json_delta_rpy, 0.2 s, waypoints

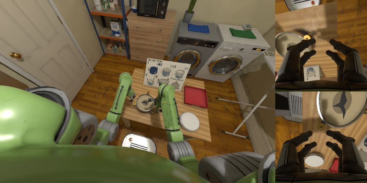R 402 -70 927, 0 0 -100, 98 22 0, 36, tips 18 -30 146, 18 22 146, -18 22 146, -18 -22 146. L 421 183 930, 0 1 -100, 19 98 1, 36, tips 18 30 146, 18 -23 146, -18 -23 146, -18 23 146. Base. Camera 98 18 1631, 49 13 -86, 26 -97 0

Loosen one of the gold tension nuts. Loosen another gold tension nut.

{"right": {"position": {"x": 0.0, "y": 0.3, "z": -0.1}, "rotation": {"roll": 0.1, "pitch": -0.2, "yaw": 0.3}, "thumb": {"thumb_x": 0.0, "thumb_y": 4.3, "thumb_z": 0.8}, "index": {"index_x": 0.0, "index_y": 3.3, "index_z": 1.2}, "middle": {"middle_x": 0.0, "middle_y": 3.3, "middle_z": 1.2}, "ring": {"ring_x": 0.0, "ring_y": -3.3, "ring_z": 1.2}}, "left": {"position": {"x": -3.4, "y": -21.0, "z": -0.7}, "rotation": {"roll": 0.0, "pitch": 0.0, "yaw": -28.3}, "grip": 0.23, "thumb": {"thumb_x": 0.0, "thumb_y": -6.2, "thumb_z": -0.9}, "index": {"index_x": 0.0, "index_y": 5.9, "index_z": -1.8}, "middle": {"middle_x": 0.0, "middle_y": 5.9, "middle_z": -1.8}, "ring": {"ring_x": 0.0, "ring_y": -5.9, "ring_z": -1.8}}, "base": {"forward": 0.1, "left": 0.1, "turn_left": 0.0}}
